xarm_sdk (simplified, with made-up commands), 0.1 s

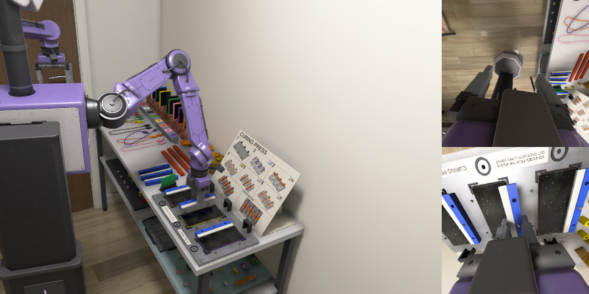R 33 -546 54, 0 0 -100, 97 24 0, 28. L 515 -45 374, 0 0 -100, 0 -100 0, 94. Base. Camera -1060 -197 923, 82 -32 -48, -32 -94 9
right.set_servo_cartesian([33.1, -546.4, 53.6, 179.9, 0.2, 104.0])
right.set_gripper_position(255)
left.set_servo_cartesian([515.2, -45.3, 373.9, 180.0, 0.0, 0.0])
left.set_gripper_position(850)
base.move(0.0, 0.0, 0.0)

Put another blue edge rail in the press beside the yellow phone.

right.set_servo_cartesian([33.3, -546.7, 49.0, 179.8, 0.2, 104.0])
right.set_gripper_position(11)
left.set_servo_cartesian([515.1, -45.7, 373.8, 179.9, 0.0, 0.0])
base.move(0.1, 0.0, 0.0)
